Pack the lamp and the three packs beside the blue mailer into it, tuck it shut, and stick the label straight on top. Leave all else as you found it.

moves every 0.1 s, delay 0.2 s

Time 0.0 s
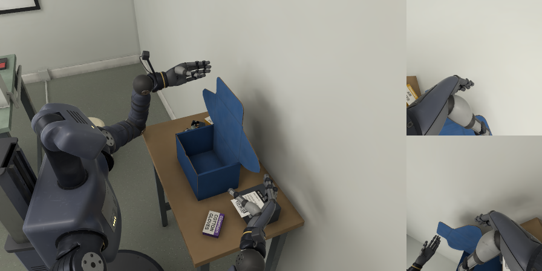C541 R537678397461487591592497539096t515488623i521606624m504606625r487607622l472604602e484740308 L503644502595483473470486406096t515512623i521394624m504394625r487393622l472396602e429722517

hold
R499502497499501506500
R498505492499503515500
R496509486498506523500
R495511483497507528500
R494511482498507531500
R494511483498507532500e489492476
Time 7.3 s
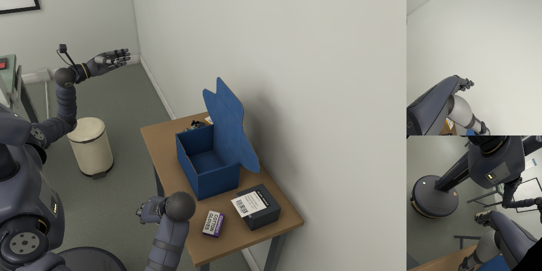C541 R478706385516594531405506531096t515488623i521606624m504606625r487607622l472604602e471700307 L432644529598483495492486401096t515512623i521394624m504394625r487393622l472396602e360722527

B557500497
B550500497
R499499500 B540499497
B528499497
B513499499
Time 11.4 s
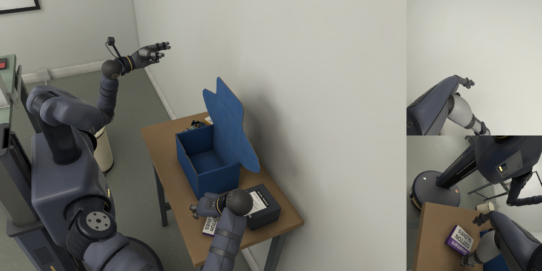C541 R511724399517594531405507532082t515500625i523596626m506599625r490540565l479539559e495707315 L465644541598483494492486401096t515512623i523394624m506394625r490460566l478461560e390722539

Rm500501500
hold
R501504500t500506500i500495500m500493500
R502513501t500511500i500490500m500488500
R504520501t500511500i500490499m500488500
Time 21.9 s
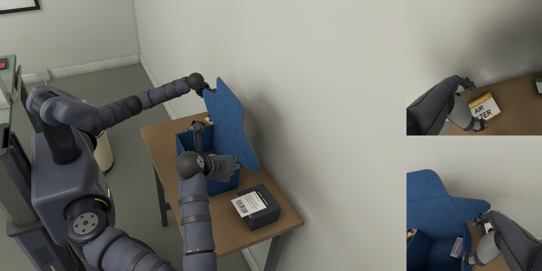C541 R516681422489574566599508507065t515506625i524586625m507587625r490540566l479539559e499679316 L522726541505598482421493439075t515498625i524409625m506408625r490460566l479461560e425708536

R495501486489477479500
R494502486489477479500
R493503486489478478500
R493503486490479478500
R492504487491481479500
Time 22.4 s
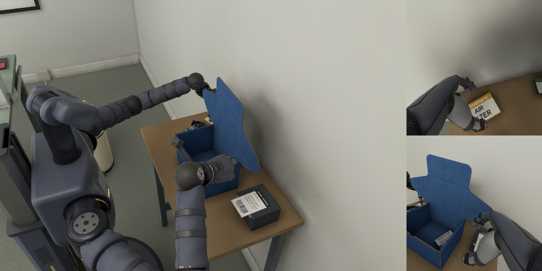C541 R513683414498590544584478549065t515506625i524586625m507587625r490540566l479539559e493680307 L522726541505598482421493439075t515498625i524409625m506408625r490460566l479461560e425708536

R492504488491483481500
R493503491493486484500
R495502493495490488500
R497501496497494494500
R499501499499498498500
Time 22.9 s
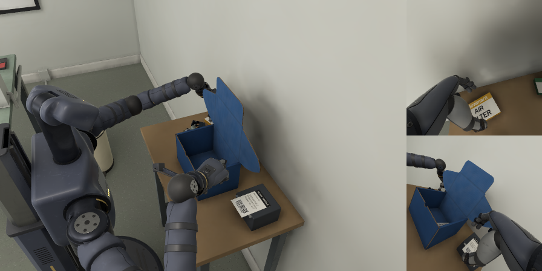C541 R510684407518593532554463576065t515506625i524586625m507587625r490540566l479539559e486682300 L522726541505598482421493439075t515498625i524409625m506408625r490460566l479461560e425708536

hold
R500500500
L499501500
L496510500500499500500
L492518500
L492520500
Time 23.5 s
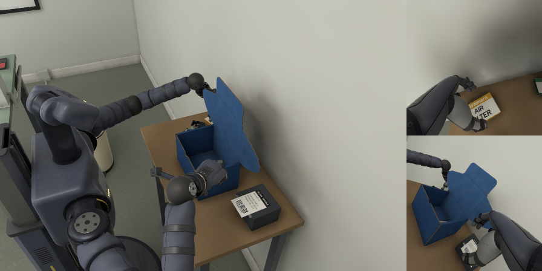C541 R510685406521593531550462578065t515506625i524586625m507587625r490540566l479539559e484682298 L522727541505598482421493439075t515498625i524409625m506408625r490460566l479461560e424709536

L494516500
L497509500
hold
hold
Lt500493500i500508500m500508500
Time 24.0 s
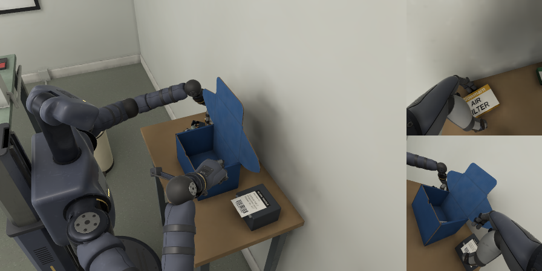C541 R510685406521593531550462578065t515506625i524586625m507587625r490540566l479539559e484682298 L519734541505598482422493438075t515498625i524409625m506408625r490460566l479461560e420712537

Lt500489500i500512500m500512500
Lt500489500i500512500m500512500
Lt500490500i500505500m501505500
Lt500503500i499500500
Lt500498500i499502500m500502500r500500499l500500499
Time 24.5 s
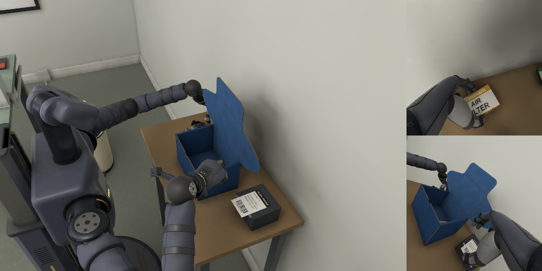C541 R510685406521593531550462578065t515506625i524586625m507587625r490540566l479539559e484682298 L519734541505598482422493438054t515488625i524420626m506420625r490460566l479461560e420712537

Lt501494499i499505499m500504499r500500497l500500498
Lt501488499i500506500m499505499l501500497
Lr500500497
Lt500488499i500507500m500507499r500500497l501499497
Lr500500497
Lr500500497l500500498
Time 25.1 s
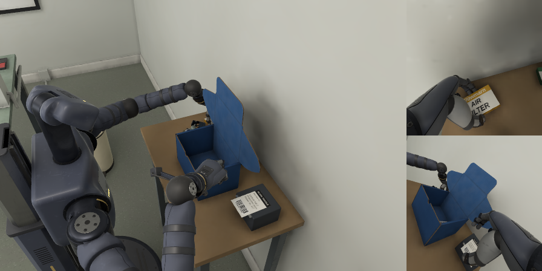C541 R510685406521593531550462578065t515506625i524586625m507587625r490540566l479539559e484682298 L519734541505598482422493438052t515487625i524421626m506420625r490460563l479461557e420712537

Lt501488499r500500497l500500498
L501492500499500501500
L503478501496499503500r500499498l500499498
L500465500492498505500
L490458496490497506500
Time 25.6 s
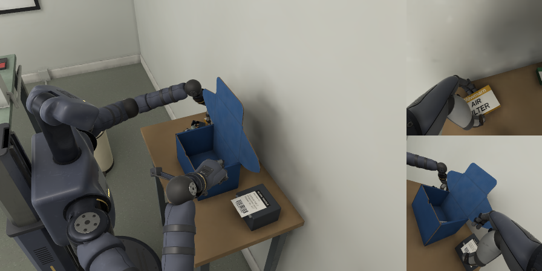C541 R510685406521593531550462578065t515506625i524586625m507587625r490540566l479539559e484682298 L519733541505598482422492438052t515488625i524422626m506421625r490460559l479460554e421711537

L479458489489495505500i499506499r499499498l500499499
L469463483490494503500
L465470478491494500500
L463476473492493498500r500498499l500499499e476499511
Re498497499 L465479468492493497500e473494512
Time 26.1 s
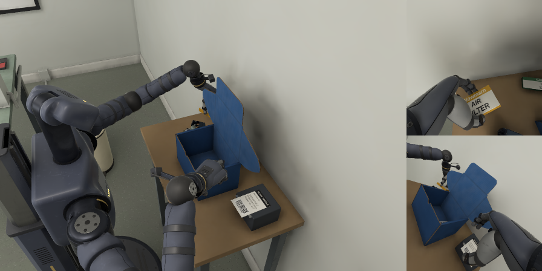C541 R510685406520593531550462578065t515506625i524586625m507587625r490540566l479539559e484682298 L511713536499594465428475436052t515488625i523422626m506421625r490459557l478459552e424703538

L468481464491492497500e472489512
L474482460490492497500e479488509
L483483457489492497500e488488506
L493483454489492497500e503489501
L502483453490491498500e514488498
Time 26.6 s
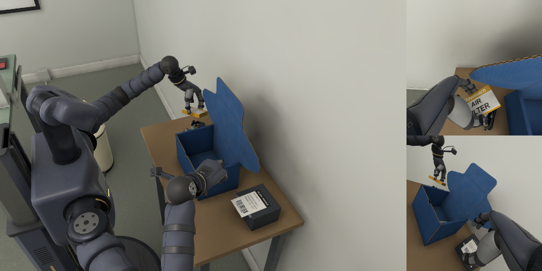C541 R510685406520593531550462578065t515506625i524586625m507587625r490540566l479539559e484681298 L494701518510587452436469430052t515488625i523422626m506421625r490457556l478458551e411700544

L509484452491491499500e523485495
L513486452492491500500e529481492
L516489453494490501500e533479489
L518494454497489503500e534472487
Re500501500 L520498454501487505500e538463481
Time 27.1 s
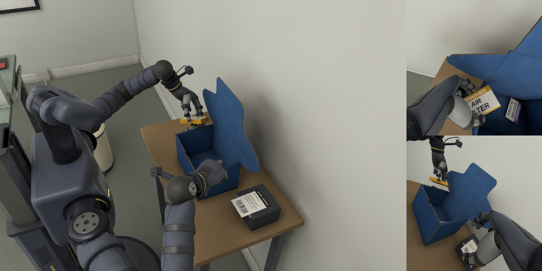C541 R510685406521593531550462578065t515506625i524586625m507587625r490540566l479539559e484681298 L496692493522577441447459426052t515488625i523422626m506421625r490457556l478458551e419692542

L522502453505485507500e543456472
L523504454510483509500e545446461
L521504457515481511500e545441448
L518502464517481512500e539445441
L515501472516483511500e530454440
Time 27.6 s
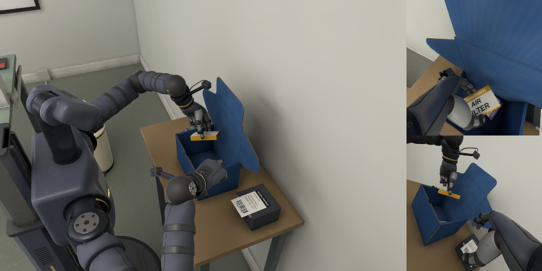C541 R510685406521593531550463578065t515506625i524586625m507587625r490540566l479539559e484681298 L508692466527585455476461411052t515488625i523422626m506421625r490457556l478458551e446664522

L511501479514486509500e520465447
L507501485512489507500e514475454
L504500490508493505500e508484468
hold
hold
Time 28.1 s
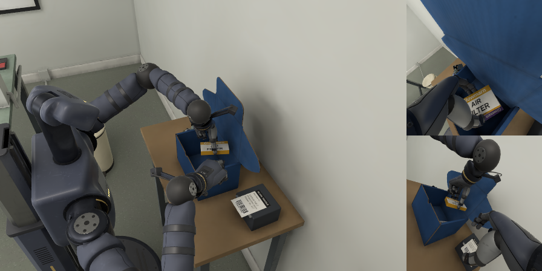C541 R510685406521593531550463578065t515506625i524586625m507587625r490540566l479539559e484681298 L514694454519597487507485401052t515488625i523422626m506421625r490457556l478458551e456647496

L500500501
hold
hold
hold
L500515500e499497499
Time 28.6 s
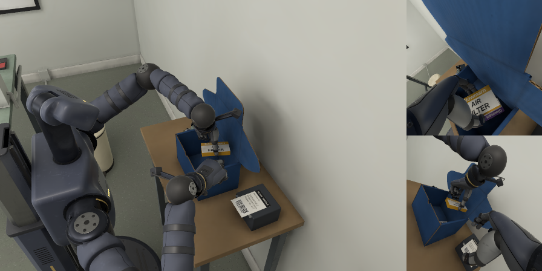C541 R510685406521593531550462578065t515506625i524586625m507587625r490540566l479539559e484681298 L514693454519598488508487401052t515488625i523422626m506421625r490457556l478458551e456646495

L500530501e498495498
L500540501e500499498
L499543500e505509500
L499543500e509517501
L500541500e509519501
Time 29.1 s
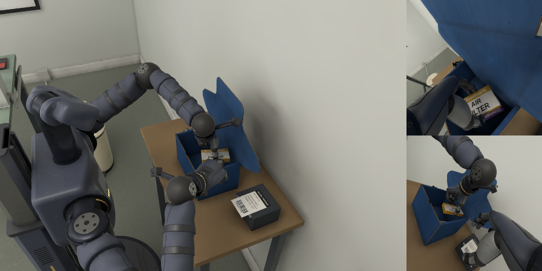C541 R510685406521593531550462578065t515506625i524586625m507587625r490540566l479539559e484681298 L514707454519598488508487401052t515488625i523422626m506421625r490457556l478458551e457647494

L500536500e508517500
L500529500t502488499i500506499m499506499
L499522500
L499515500
L500507500
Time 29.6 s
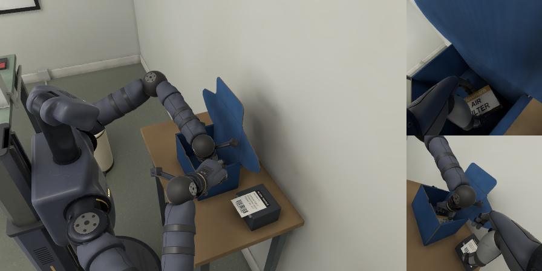C541 R510685406521593531550462578065t515506625i524586625m507587625r490540566l479539559e484681298 L514726454519598488508487401052t516488625i524422625m506422625r490457556l478458551e461656495

L500502500
hold
hold
Lt500494500i500503500m500503500
L500499500t499500500i499500500m500501500
Lt500501500i500498500m500498500
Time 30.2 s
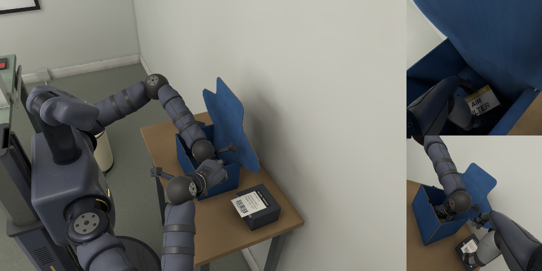C541 R510685406521593531550462578065t515506625i524586625m507587625r490540566l479539559e484681298 L514729454519598488508487401053t516489625i523421625m506421626r490457556l478458551e461657495

L500498501t500502500i500497500m500497500
L499485502500501500500t500503500i500496500m500496500
L497470505500504499500t500506500i500493500m500493500r500501502l500501501
L493459512501510498500t499503500r500503503l501503503
L488456520502515497500r500502506l501502506e472472526
L485458527502520496500r500501504l501502505e463474536
L482463533502523495500l500500502e456482544
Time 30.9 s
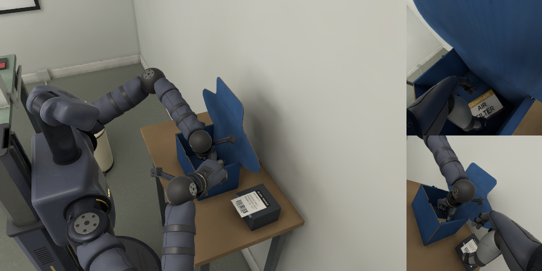C541 R510685406520593532550462578065t515506625i524586625m507587625r490540566l479539559e484681298 L512716457519597487497487401066t516494625i523413625m506413626r490459558l478460553e453648502

L480469538502525495500r500500502l500500502e450492550
L479473541502526495500e444501552
L479480543501526495500r500500502l501501502e440511551
L478487544501526495500r500500502l500500502e436520547
L478495546501526494500r500500502l500500502
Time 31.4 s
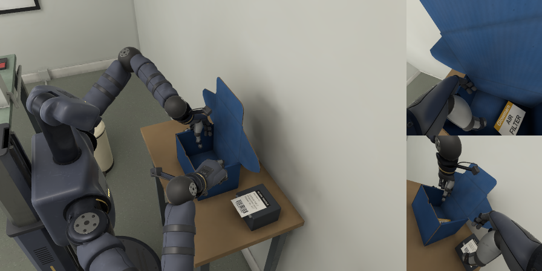C541 R510685406520593532550462578065t515506625i524586625m507587625r490540566l479539559e484681298 L504699474521596482458492410067t515494625i523413625m506413626r490460563l478461557e432643523

L479502548501526494500r500500502
L481509549501526494500
L485513549502526494500
L490516548503526494500
L496518545503526494500
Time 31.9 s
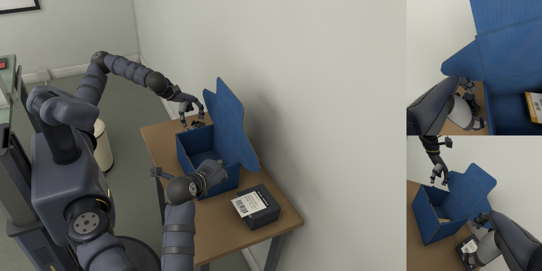C541 R510685406520593532550462578065t515506625i524586625m507587625r490540566l479539559e484681298 L492698502520594472417501444067t515494625i523413625m506413626r490460566l478461560e391666546

L504519539504525493500
L511519534505524493500
L519520527506524493500e513502501
L526522520507525493500
L534523510509526493500
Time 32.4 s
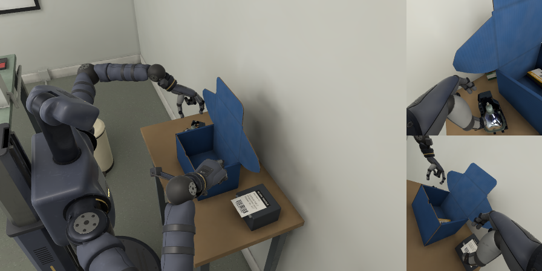C541 R510685406521593531550462578065t515506625i524586625m507587625r490540566l479539559e484681298 L492707521518593469402513483067t515494625i523413625m506413626r490460566l478461560e382675547

L540524500510528494500
L543524491511529494500
L543524485511528493500
L540521483510525494500
L535518483509522495500
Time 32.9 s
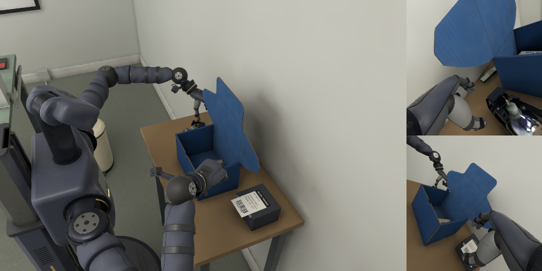C541 R510685406521593531550462578065t515506625i524586625m507587625r490540566l479539559e484681298 L511719525514596475409523534067t515494625i523413625m506413626r490460566l478461560e404678547

L527514485507518495500
L520511488505513496500e528505487
L511505493503507498500
L503501498
hold
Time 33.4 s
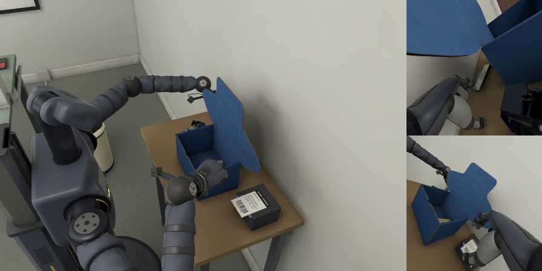C541 R510685406521593531550462578065t515506625i524586625m507587625r490540566l479539559e484681298 L529729517515597483432523569067t515494625i523413625m506413626r490460566l478461560e429684538

hold
hold
hold
Lt501489500i498502501m498505500r500502499l501501499
Lt500490500i498494499m498502501
Lt500490500i498494499m498505499r500502499l501501499
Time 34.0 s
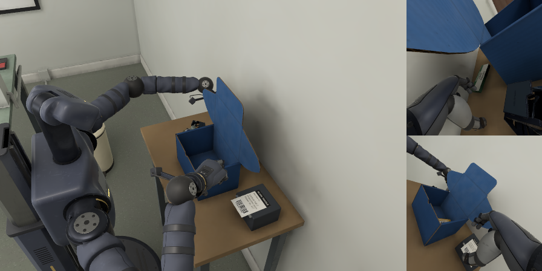C541 R510685406521593531550462578065t515506625i524586625m507587625r490540566l479539559e484681298 L529729517515597484432522570066t515493625i523413625m506413626r490460566l478461560e429684538

Lt501487498m500505499r500502499l501501499
Lt502487498i500498500m500505499r500502499l501501499
Lt502487498i500499500m500505499r500502499l501501500
Lt502488497i500499500m500505499r500502500
Lt502488496i500499500m500505499l501501501
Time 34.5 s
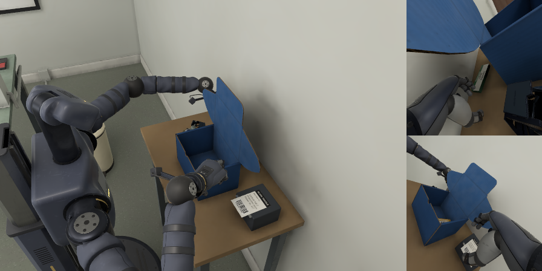C541 R510685406521593531550462578065t515506625i524586625m507587625r490540566l479539559e484681298 L529729517516597484432522570048t517475624i521407625m504420625r490463564l479463558e429684538

Lt502488496m500505499
Lt502488495i500499500m500505498r500501501
Lt502489494i500499500m500505498r500501501l501501501
Lt502489494i500499500m501505498r500501501
L501501499t502490493i500499500m501505498r500501501
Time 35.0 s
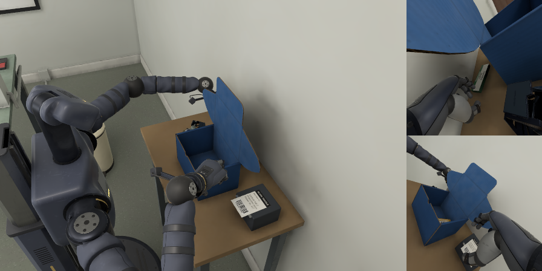C541 R510685406521593531550462578065t515506625i524586625m507587625r490540566l479539559e484681298 L529729517516597484432522570026t520457618i521406625m504428623r491465565l480464559e429684538

L504508494t502490493i500499500m500505498r500501501l501500501
L508515489t501491494i500499500m500505498r500501501
L507518490t501493496i500499500m500505498l501500501
L504515495t501495497i500499500m500505498r500501500l501501501
L499510501t501495498i500499500m500505498
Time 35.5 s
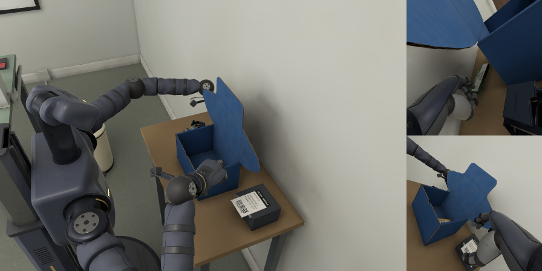C541 R510685406521593531550462578065t515506625i524586625m507587625r490540566l479539559e484681298 L531733514515597484432522570005t523440607i521404625m504436619r491466567l480465560e432687536

L496507504t501496498m500505497
L494506508t501496499i499502501m500504498l501500501
L492504513t501496498i499502501m500504497
L488503519t501496498i500502501m500504497
L485503523t500495497i500502501m500504497e488499506
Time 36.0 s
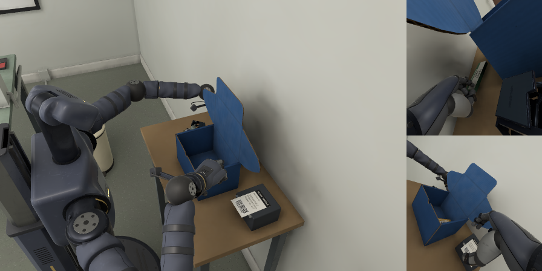C541 R510685406521593531550462578065t515506625i524586625m507587625r490540566l479539559e484681298 L530736515516597483432523570000t524433604i521397624m505444616r491467567l481466561e430689537

L482503527t500495497i501502501m500504497e486499507
L481503529t501495496i501502501m500504497e487498507
L480503531t502493491i501502501m500504497
L480502532t502493493i500502501m500504497
L480502531t501494494m501504497
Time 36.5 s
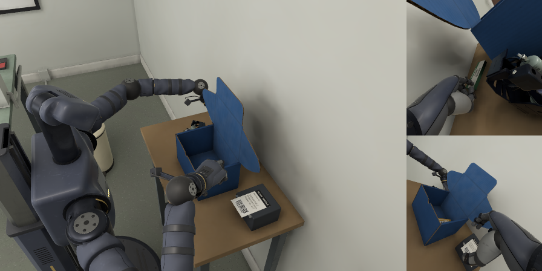C541 R510685406521593531550462578065t515506625i524586625m507587625r490540566l479539559e484681298 L523737526516597483432523570000t525427600i522393623m504450611r491467568l481466562e424688540

L480502531t500496496i499502501m501504497
L480501530t500498498i498502501m500504497
L480501531i498502501m500503497
L481501530i498502501m500503497e496499502
L482501528i499500500m500503496e496497501
